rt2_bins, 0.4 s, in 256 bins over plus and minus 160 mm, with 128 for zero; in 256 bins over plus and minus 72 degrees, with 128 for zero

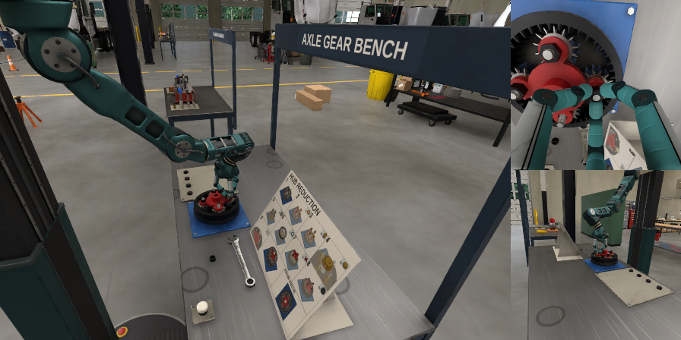R 458 231 91, 3 0 -100, 90 -43 3, 13, tips 0 -14 151, 13 8 152, -14 8 152. Base. Camera 298 -666 708, 26 84 -49, 96 -28 2

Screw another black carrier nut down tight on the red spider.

0 127 128 128 128 131 40 255 128 128 128 128 128 128 128 128 128 128 128 128
